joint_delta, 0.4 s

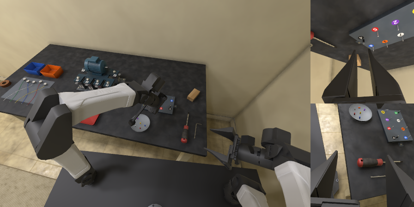R joints -21 -46 148 70 33 91, 215 -181 224, 38 75 -54, 92 -36 15, 75. L joints 39 10 107 29 91 2, 378 43 131, 44 -33 -84, 60 80 0, 18. Camera 26 7 696, 57 6 -82, 10 -99 0

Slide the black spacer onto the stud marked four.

L503435554513501501500
